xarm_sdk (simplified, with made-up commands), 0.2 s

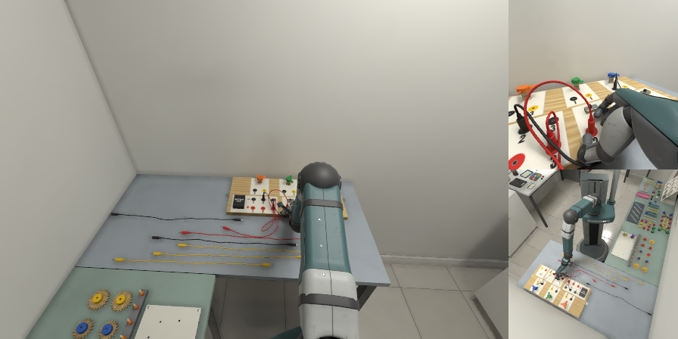R 655 -276 28, 64 21 -74, 37 -93 6, 22, tips 17 22 109, 17 73 110, 6 45 70. Base. Camera 20 141 873, 72 -28 -63, -37 -93 0
arm.set_servo_cartesian([654.7, -275.9, 28.1, 175.4, -41.9, 24.9])
arm.set_gripper_position(193)
arm.move_thumb(16.9, 21.9, 109.2)
arm.move_index(16.7, 72.8, 109.8)
arm.move_middle(6.4, 44.7, 70.4)
base.move(0.0, 0.0, 0.0)

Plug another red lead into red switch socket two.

arm.set_servo_cartesian([651.0, -277.1, 34.8, 175.4, -41.9, 24.7])
arm.set_gripper_position(314)
arm.move_thumb(14.4, 12.2, 109.7)
arm.move_index(14.7, 81.3, 110.7)
arm.move_middle(6.4, 43.6, 73.9)
base.move(-0.1, 0.0, 0.0)
